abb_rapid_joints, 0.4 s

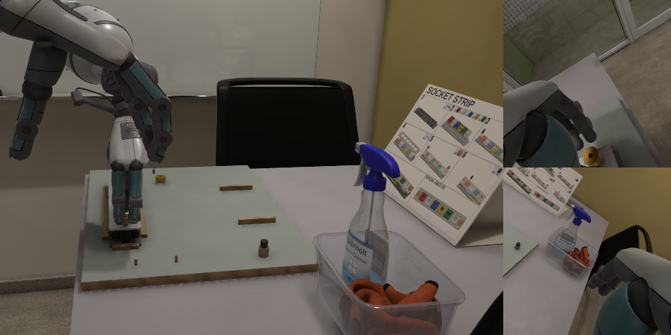R joints 110 71 -40 128 -103 98 -130, 614 -323 313, 0 0 -100, 100 0 0, 119, tips 21 -14 152, 30 130 154, 6 130 155. L joints 145 43 -116 111 119 -40 -34, 658 30 88, -2 0 -100, -7 100 0, 32, tips 21 -32 153, 34 -84 154, 9 -84 155. Torso joints 274. Base. Camera 638 -946 487, 24 92 -31, 97 -24 5
T_ROB_R: MoveAbsJ [109.8,70.7,-39.9,128.4,-103.4,97.9,-130.5], vmax, fine, tool0;
T_ROB_R: g_MoveTo 119.0;
T_ROB_R: Set_thumb [21.3,-13.6,151.9];
T_ROB_R: Set_index [29.9,129.6,153.6];
T_ROB_R: Set_middle [5.7,130.3,154.5];
T_ROB_L: MoveAbsJ [144.7,43.0,-115.7,111.4,119.4,-40.4,-33.8], vmax, fine, tool0;
T_ROB_L: g_MoveTo 32.0;
T_ROB_L: Set_thumb [21.1,-31.6,153.3];
T_ROB_L: Set_index [33.8,-83.8,154.2];
T_ROB_L: Set_middle [8.7,-84.3,154.7];
Set_torso [273.7];
Set_base [0.0,0.0,0.0];

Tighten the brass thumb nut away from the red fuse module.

T_ROB_R: MoveAbsJ [109.4,70.8,-40.1,128.5,-103.6,97.7,-130.5], vmax, fine, tool0;
T_ROB_R: Set_thumb [21.2,-13.5,151.9];
T_ROB_R: Set_index [30.0,129.5,153.6];
T_ROB_R: Set_middle [5.7,130.2,154.5];
T_ROB_L: MoveAbsJ [155.5,40.5,-129.2,118.4,99.2,-26.1,5.1], vmax, fine, tool0;
T_ROB_L: g_MoveTo 32.2;
T_ROB_L: Set_thumb [21.6,-31.6,153.6];
T_ROB_L: Set_index [33.7,-83.0,154.2];
T_ROB_L: Set_middle [8.8,-84.5,154.7];
Set_torso [275.8];
